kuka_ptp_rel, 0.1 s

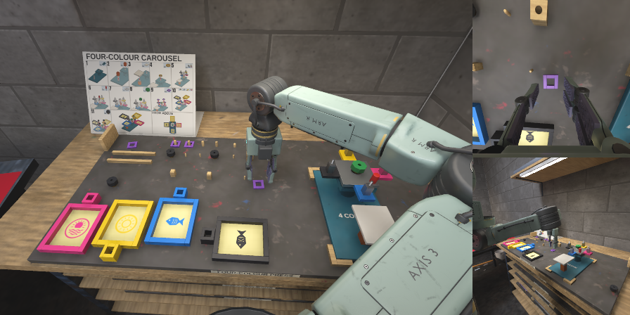R joints 60 105 -89 109 -75 86 43, 695 -33 69, 0 0 -100, 10 -100 0, 45. Torso joints 619. Base. Camera 239 5 554, 73 5 -68, 7 -100 0

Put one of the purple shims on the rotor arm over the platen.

PTP_REL {A1 -0.22, A2 -0.65, A3 -1.05, A4 0.28, A5 -0.97, A6 -0.82, A7 0.32}
